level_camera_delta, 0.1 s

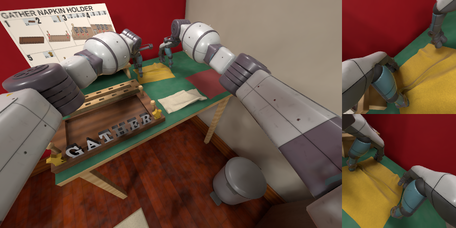R -34 404 846, 0 100 0, -59 0 81, 80, tips 21 8 153, 30 108 155, 6 108 154. L -222 437 803, 0 100 1, 35 1 -94, 101, tips 21 3 153, 30 -119 155, 6 -118 154. Base. Camera 457, 0 75 67, 100 0 0

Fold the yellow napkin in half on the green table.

R500500500500500500501t500500500i500500500m500500500 L498502502499500500497t500500500i500501500m500504501 B500500500
